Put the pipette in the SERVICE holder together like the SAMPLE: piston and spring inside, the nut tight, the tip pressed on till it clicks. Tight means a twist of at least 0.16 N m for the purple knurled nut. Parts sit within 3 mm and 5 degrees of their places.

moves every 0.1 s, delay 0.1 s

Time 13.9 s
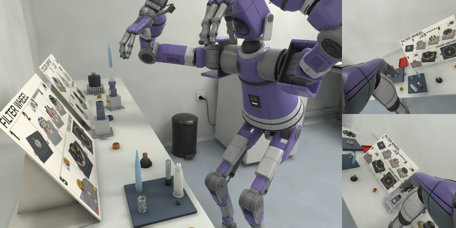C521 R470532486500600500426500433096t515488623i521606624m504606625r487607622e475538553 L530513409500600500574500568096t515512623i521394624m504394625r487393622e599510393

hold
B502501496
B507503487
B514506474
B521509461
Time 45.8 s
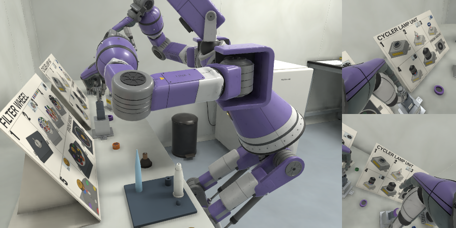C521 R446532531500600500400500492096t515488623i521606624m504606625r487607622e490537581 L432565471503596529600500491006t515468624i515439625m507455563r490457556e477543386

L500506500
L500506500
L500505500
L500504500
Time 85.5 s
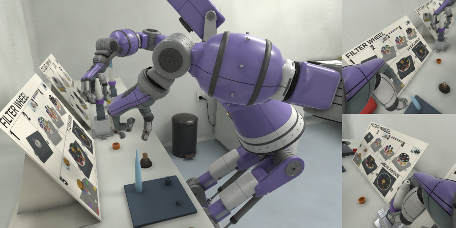C521 R432572473523595478431500428038t515520624i524573625m506574625r490540566e476525565 L478564377503598519598500482023t515479624i515427625m506457574r490460566e572532350

hold
R500500500500498500500t500505500i500495500m500496500
R500500500500497500500m500495500
R500500500500497500500t500505500i500495500m500495500
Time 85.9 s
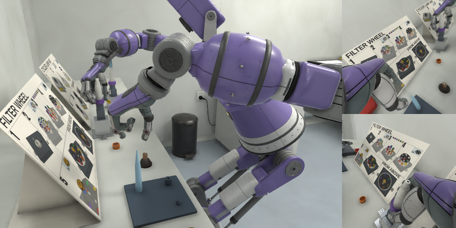C521 R432572473523595478432500427036t515521624i524572626m506573625r490540566e476525565 L478564377503598519598500482023t515479624i515427625m506457574r490460566e572532350

R500500500500499500500t500499500i500494500m500499500
R500500500500511500500t500501500i500499500e504490502
R501501501500524500500t500508498i499498499m500497499r500500499
R502501502500533500500t501516496i499496498m500494498r500500497
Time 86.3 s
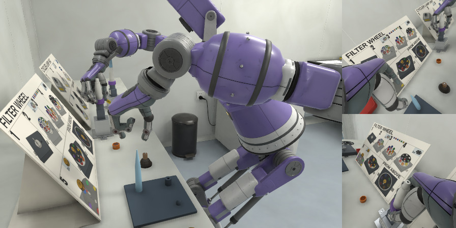C521 R432572473523595478430500429032t515522625i524567626m506570625r490540566e476524565 L478564377503598519598500482023t515479624i515427625m506457574r490460566e572532350

R503501501500536499500t502516496i499494498m500493498e504488500
R502500500500540499500t502515496i499492498m500492497r500500497e497500497
R502500500500544500500r500500497
R502500500500546501500
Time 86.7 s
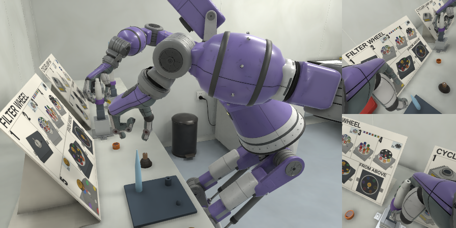C521 R432573473510595469404501472028t514525624i524568625m506570625r490540563e478520565 L478564377503598519598500482023t515479624i515427625m506457574r490460566e572532350

R502500500500547500500t503515497r500501497
R502500499500548500500
R502500499501547500500r500501497
R502500499501548500500e485484444
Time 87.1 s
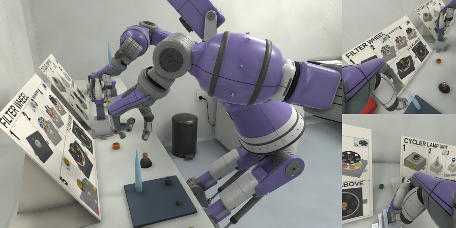C521 R432573473488594469407501537028t515525624i524567625m507569625r490541559e472516552 L478564377503598519598500482023t515479624i515427625m506457574r490460566e572532350

R502500498501547499500
R502500498501547499500r500501499e492492445
R502500498501547499500e497491448
R502500498501548500500e500493450
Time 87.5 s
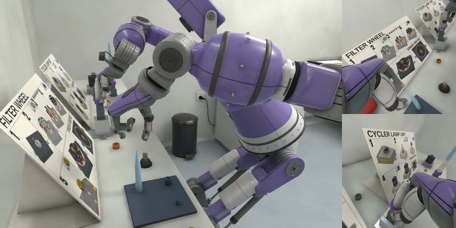C521 R432573473472595483451501587028t515525624i524567625m507569625r490542557e466511530 L478564377503598519598500482023t515479624i515427625m506457574r490460566e572532350

R501500497501548500500e502497454
R501500497500545500500e503499458
R500500497500539500500
R500499499500526500500
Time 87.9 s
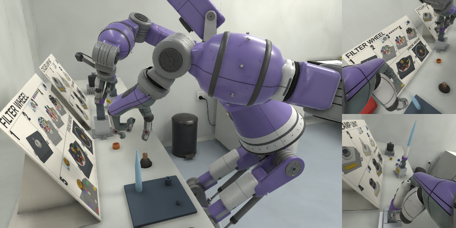C521 R432573473468595505517500599028t515525624i524567625m507569625r490542556e467509511 L478564377503598519598500482023t515479624i515427625m506457574r490460566e572532350

R500500500500512500500
R500500500500503500500
hold
hold
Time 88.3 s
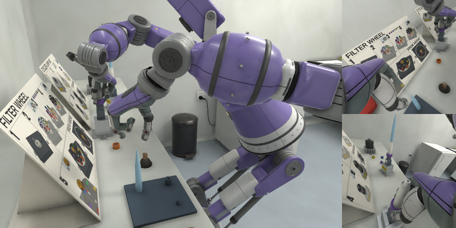C521 R432572473470595513540500592028t515525624i524567625m507569625r490542556e467512506 L478564377503598519598500482023t515479624i515427625m506457574r490460566e572532350

R500500500500501500500t502512498i499494499m499494499r500501499
R500499500500500500500t501504500i500498500m500498500r500501500
R501500501500487500500t500499500i500501500m500501500r500499500
R501500502500471500500t500499500i500501500r500499501
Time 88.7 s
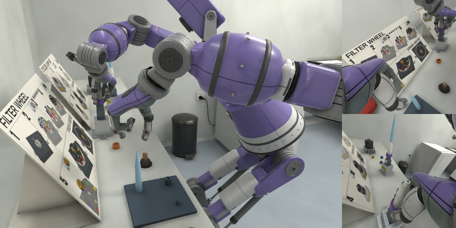C521 R432572472470595512538500592030t515524625i524568626m506570625r490543556e467512506 L478564377503598519598500482023t515479624i515427625m506457574r490460566e572532350

R500500503500459500500t499499500i500502500m500502500e504483528
R499500503500452500500t499498500i500502500m500503500
R500499503500448500500i500503500m500503500
R500499502500448500500m500501500
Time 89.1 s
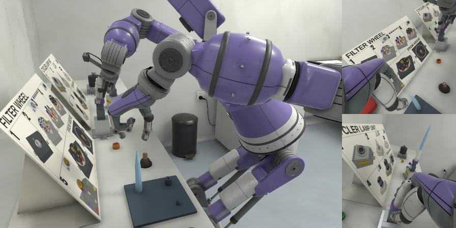C521 R432573473468595493478500598035t515521625i524571626m506572625r490542557e468506517 L478564377503598519598500482023t515479624i515427625m506457574r490460566e572532350

R499500502500447500500r500500502e506505558
R498500502500448500500r500499505
R498500502500448499500i499501500r500499505e510523565
R497499501499448499500r500499505
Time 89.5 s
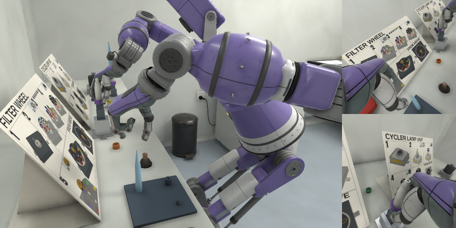C521 R432572473482595474417500555037t515521625i524572626m506573625r490541560e471507540 L478564377503598519598500482023t515479624i515427625m506457574r490460566e572532350

R497501501499448500500r500499504
R497500501499449500500
R497500501499452500500r500500502
R496500500499458500500
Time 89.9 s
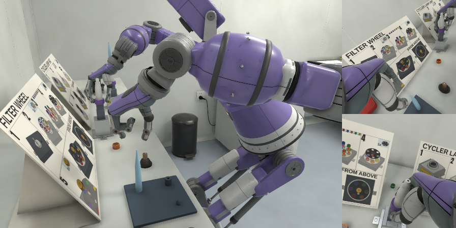C521 R433572473506595469401500484037t515521625i523573626m506573625r490540565e477516562 L478564377503598519598500482023t515479624i515427625m506457574r490460566e572532350

R496500499499461500500
R496500499499463499500
R497500499499469499500
R499500499499482500500
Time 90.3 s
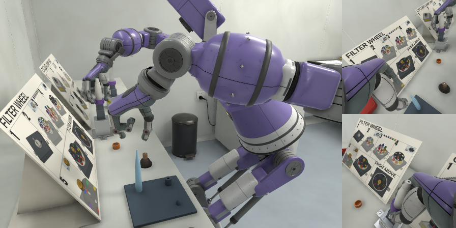C521 R432572473522595476425501434037t515521625i523573626m506573625r490540566e477523566 L478564377503598519598500482023t515479624i515427625m506457574r490460566e572532350

hold
hold
hold
R500500500500499500500t500506500i500495500m500496500
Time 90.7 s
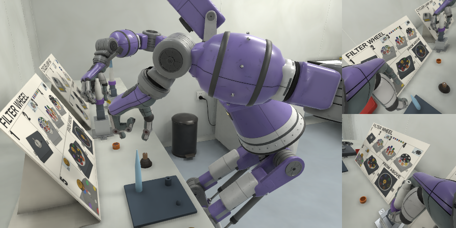C521 R432572472524595478432500427037t515521625i523573626m506573625r490540566e476526565 L478564377503598519598500482023t515479624i515427625m506457574r490460566e572532350

R500500500500497500500i500494500m500495500
R500500500500497500500t500506500i500494500m500495500
Rt500501500i500494500m500500499
R500501501500511500500t500508498i500497499m500497499
